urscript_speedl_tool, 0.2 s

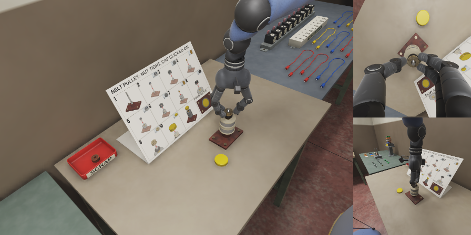R 147 605 688, 0 100 0, -100 0 5, 26, tips 0 -25 177, 15 24 178, -15 23 178. Base. Camera 743, -5 67 74, 100 7 0

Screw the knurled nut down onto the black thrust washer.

speedl(in_tool([-0.006, 0.002, 0.000, -0.02, -0.03, -1.77]), a=5)
rq_move(205)
set_thumb([0.000, 0.000, 0.000])
set_index([0.000, 0.000, 0.000])
set_middle([0.000, 0.006, 0.000])
set_base([0.000, 0.000, 0.00])
